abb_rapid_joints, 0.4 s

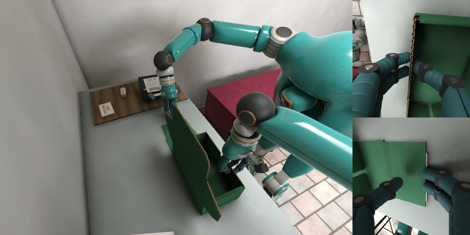R joints 103 69 -77 83 -61 66 -58, 586 -176 27, 2 48 -88, -2 -88 -48, 28, tips 0 -21 146, 12 24 147, -12 24 147. L joints 108 54 -68 96 -86 95 67, 522 111 63, 0 0 -100, 100 2 0, 0, tips 0 6 144, 12 -7 146, -12 -7 146. Torso joints 395. Base. Camera 768 292 530, -27 -66 -70, -92 38 0
T_ROB_R: MoveAbsJ [102.8,68.9,-77.3,83.5,-61.3,66.0,-57.6], vmax, fine, tool0;
T_ROB_R: g_MoveTo 27.9;
T_ROB_R: Set_thumb [0.0,-20.9,145.8];
T_ROB_R: Set_index [11.5,23.8,147.5];
T_ROB_R: Set_middle [-11.5,24.5,147.5];
T_ROB_L: MoveAbsJ [108.4,54.1,-67.6,95.9,-86.1,95.1,67.2], vmax, fine, tool0;
T_ROB_L: g_MoveTo 0.0;
T_ROB_L: Set_thumb [0.0,6.4,144.1];
T_ROB_L: Set_index [11.5,-6.9,145.6];
T_ROB_L: Set_middle [-11.5,-7.3,145.6];
Set_torso [395.1];
Set_base [0.0,0.0,0.0];

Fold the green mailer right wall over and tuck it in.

T_ROB_R: MoveAbsJ [103.5,69.0,-76.6,83.7,-60.6,66.6,-56.9], vmax, fine, tool0;
T_ROB_R: g_MoveTo 13.9;
T_ROB_R: Set_thumb [0.0,-20.8,145.9];
T_ROB_R: Set_index [11.5,18.7,146.2];
T_ROB_R: Set_middle [-11.5,17.9,146.5];
T_ROB_L: MoveAbsJ [108.1,53.9,-67.9,95.9,-86.3,94.8,67.2], vmax, fine, tool0;
T_ROB_L: g_MoveTo 0.3;
T_ROB_L: Set_thumb [0.0,-20.6,126.5];
T_ROB_L: Set_index [11.5,14.9,133.6];
T_ROB_L: Set_middle [-11.5,14.8,133.6];
